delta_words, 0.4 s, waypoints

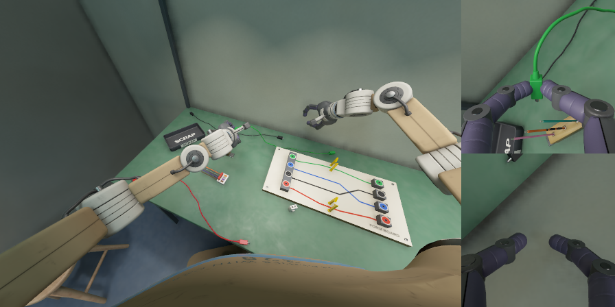R 346 444 555, -16 75 65, -45 -64 62, 22, tips 0 -20 146, 0 19 146. L 15 440 471, 22 54 81, 52 64 -57, 6, tips 0 10 145, 0 -13 146. Base. Camera 1370, 0 78 62, 100 0 0

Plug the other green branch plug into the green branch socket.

R right 119 down 50 near 79 tipnear 21 cw 12 tipright 11 open 1t500500500i500500500 L right 0 close 6t500477487i500536477 B500500500
